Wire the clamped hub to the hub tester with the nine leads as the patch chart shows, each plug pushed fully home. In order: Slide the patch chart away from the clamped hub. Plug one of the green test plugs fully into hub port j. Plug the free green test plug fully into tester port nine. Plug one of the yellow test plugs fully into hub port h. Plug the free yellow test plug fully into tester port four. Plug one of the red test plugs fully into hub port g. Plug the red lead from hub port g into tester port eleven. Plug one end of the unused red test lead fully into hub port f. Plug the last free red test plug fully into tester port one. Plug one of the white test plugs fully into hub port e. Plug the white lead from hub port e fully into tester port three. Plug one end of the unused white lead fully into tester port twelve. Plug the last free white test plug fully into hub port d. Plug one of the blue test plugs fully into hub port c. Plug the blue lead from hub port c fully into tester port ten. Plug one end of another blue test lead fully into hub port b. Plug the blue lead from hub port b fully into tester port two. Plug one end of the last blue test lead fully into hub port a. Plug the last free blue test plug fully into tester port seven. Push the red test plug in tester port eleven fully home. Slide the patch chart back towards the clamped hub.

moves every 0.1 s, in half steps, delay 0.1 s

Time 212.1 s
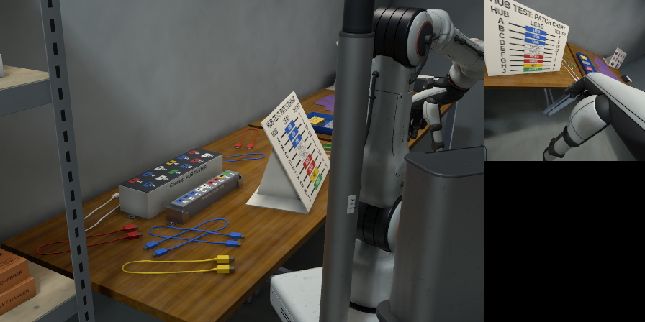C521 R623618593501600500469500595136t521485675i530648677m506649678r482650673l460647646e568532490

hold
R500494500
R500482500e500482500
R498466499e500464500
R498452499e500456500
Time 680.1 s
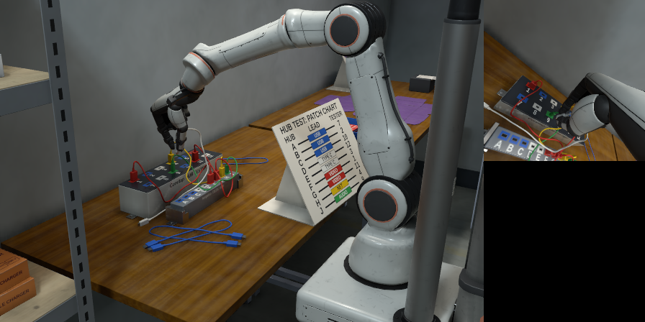C521 R452623608508597522417494556000t519552676i524577678m509564589r486561580l468560572e557531520

R503496498508468504500
R503496498508468504500
R503504498505470504500
R507514500503472505500
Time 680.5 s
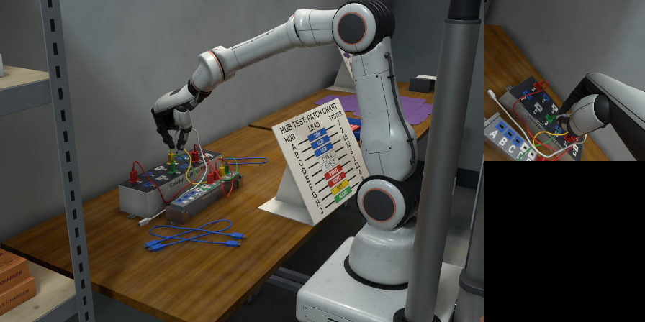C521 R452623608500596529406490533000t518552676i523576678m510564589r486561580l468560572e560530520

R510526500503476505500
R515540504503486505500
R518548505
R512532504
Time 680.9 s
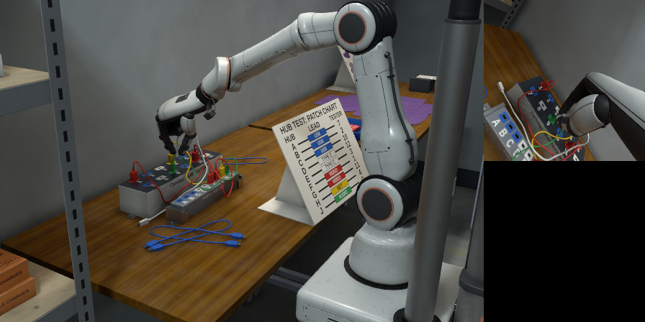C521 R454630609493595532403487520000t518552676i523576678m510564589r486561580l468560572e560531522

hold
hold
hold
hold
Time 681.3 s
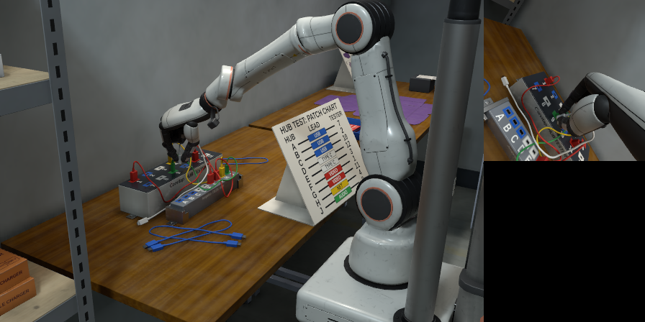C521 R455633609493595531403486520000t518552676i523576678m510564589r486561580l468560572e560531522

hold
R501498497
hold
hold
hold
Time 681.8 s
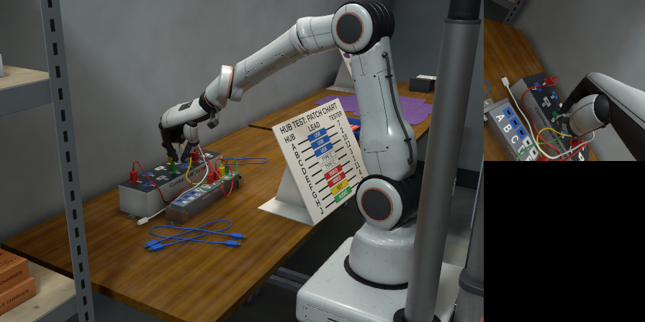C521 R454633609493595531403486520000t518552676i523576678m510564589r486561580l468560572e560531522

R516510499500506500500
R529522497500510500500
R534522496500516500500
R535518498500520500500
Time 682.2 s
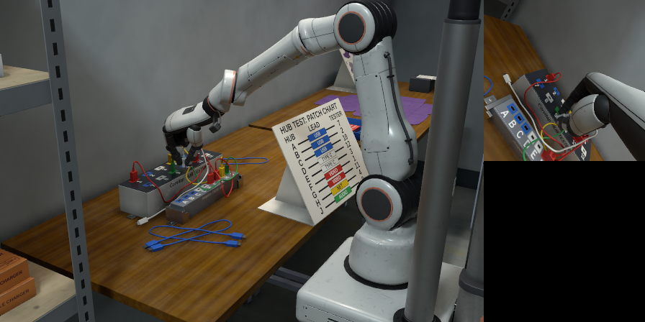C521 R459636609496595531405486527000t518552676i523576678m510564589r486561580l468560572e561530521

R535514498500520500500
R530512499501518497500t503516495i502486495
R522510500501516497500t504516495
R517506500502514499500
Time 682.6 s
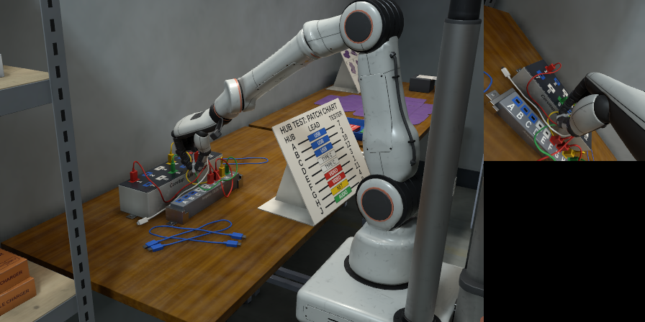C521 R465639608500595532409487540000t518552676i523577678m509564589r486561580l468560572e563530518

R517504500500512500500
R517504500500512500500
R516504502500512500500
R514504500502512499500
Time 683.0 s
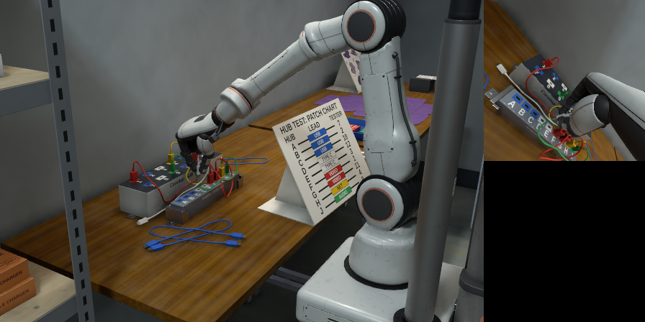C521 R468641608502595531413486548000t519552676i523577678m510564589r486561580l468560572e564529517

R514508500501516497500
R513510501499520498500
R512510504500520500500
R509512503503516501500
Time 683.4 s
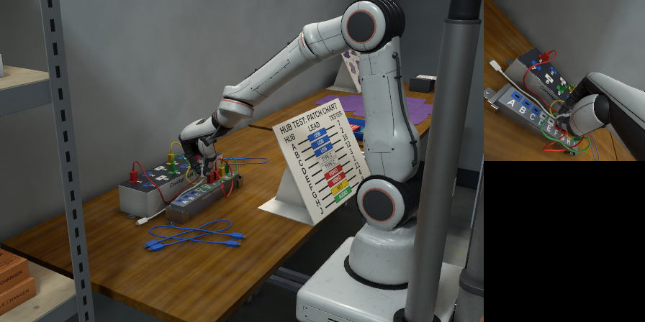C521 R471643608507595530420487559000t519552676i523576678m510564589r486561580l468560572e563529517

R501514502503512501500
R498512501
R501506502500502500500
hold
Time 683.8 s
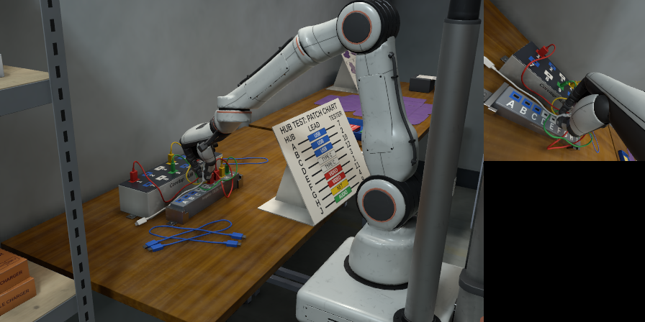C521 R471646609508595530424487563000t519552676i523576678m510564589r486561580l468560572e561530518

hold
hold
hold
hold
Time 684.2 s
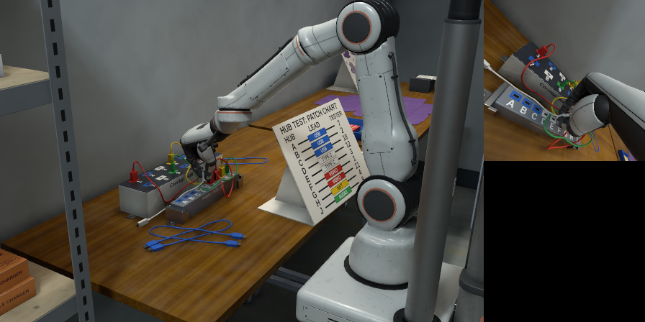C521 R471646609508595530424487563000t519552676i523576678m510564589r486561580l468560572e561530518

R501498502492504503500
R503498505485506506500
R506500508481506508500
R505500507482506510500
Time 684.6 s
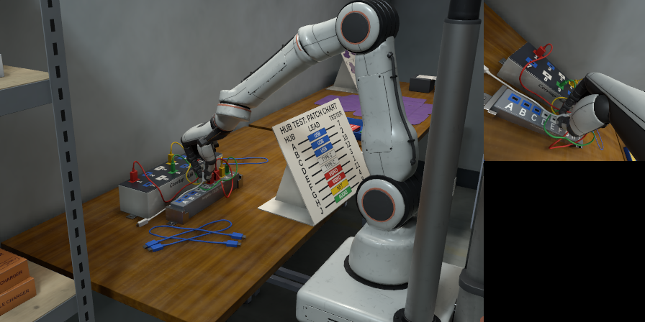C521 R472646609506598521426490567000t519552676i523576678m510564589r486561580l468560572e561530519

R503498508482506510500
R505500507482506510500
R505502507482506510500
R502504503487504509500
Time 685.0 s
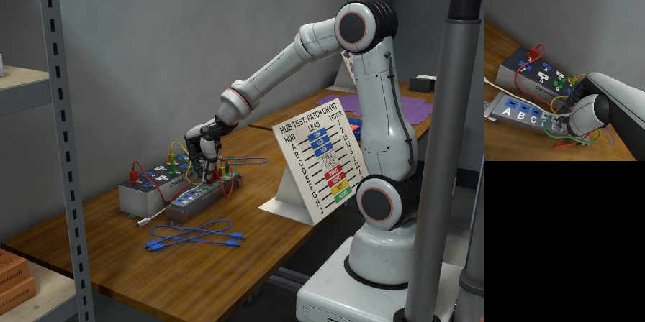C521 R472646610500600509430494571000t519552676i523576678m510564589r486561580l468560572e561531522

R501508502492502506500
R501510502
R503510501
R503506501
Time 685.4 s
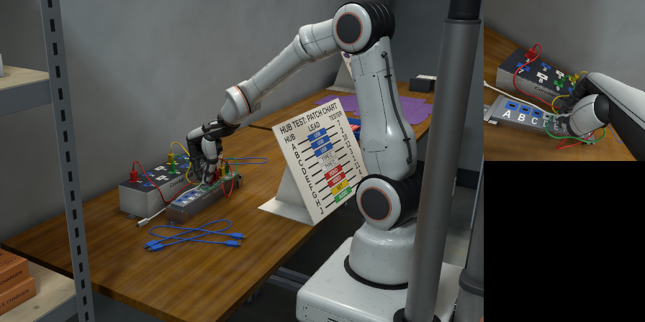C521 R472649611497600505431495572000t519552676i523576678m510564589r486561580l468560572e560531523

R504504502
hold
R504504502503500498500
R503506498508502494500
